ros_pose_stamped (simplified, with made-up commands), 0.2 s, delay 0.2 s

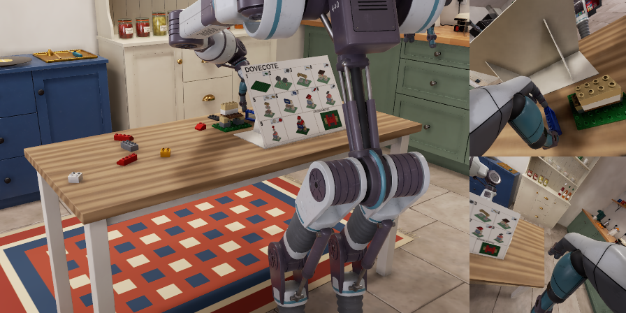R 406 -489 352, 0 0 -100, 100 0 0, 119, tips 21 -14 152, 30 130 154, 6 130 155. L 741 17 47, -1 -1 -100, 82 57 -2, 41, tips 22 -17 153, 22 -101 155, 9 -55 91. Base. Camera -1159 608 594, 90 -25 -35, -26 -97 0
right_pose: {position: {x: 0.4057, y: -0.4893, z: 0.3523}, orientation: {x: 0.707, y: 0.707, z: 0.001, w: 0.002}}
right_gripper: {position: 0.1190}
right_thumb: {thumb_x: 0.0213, thumb_y: -0.0136, thumb_z: 0.1519}
right_index: {index_x: 0.0300, index_y: 0.1296, index_z: 0.1536}
right_middle: {middle_x: 0.0057, middle_y: 0.1303, middle_z: 0.1545}
left_pose: {position: {x: 0.7411, y: 0.0166, z: 0.0472}, orientation: {x: -0.464, y: -0.886, z: 0.007, w: 0.005}}
left_gripper: {position: 0.0407}
left_thumb: {thumb_x: 0.0217, thumb_y: -0.0166, thumb_z: 0.1531}
left_index: {index_x: 0.0220, index_y: -0.1007, index_z: 0.1545}
left_middle: {middle_x: 0.0087, middle_y: -0.0546, middle_z: 0.0912}
base: {forward: 0.0000, left: 0.0000, turn_left: 0.000}

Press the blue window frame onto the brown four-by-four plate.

right_pose: {position: {x: 0.4055, y: -0.4894, z: 0.3519}, orientation: {x: 0.707, y: 0.707, z: 0.001, w: 0.001}}
left_pose: {position: {x: 0.7409, y: 0.0165, z: 0.0266}, orientation: {x: -0.464, y: -0.886, z: 0.006, w: 0.004}}
left_gripper: {position: 0.0486}
left_thumb: {thumb_x: 0.0215, thumb_y: -0.0106, thumb_z: 0.1529}
left_index: {index_x: 0.0214, index_y: -0.1051, index_z: 0.1544}
left_middle: {middle_x: 0.0087, middle_y: -0.0546, middle_z: 0.0935}
base: {forward: 0.0000, left: 0.0001, turn_left: 0.000}
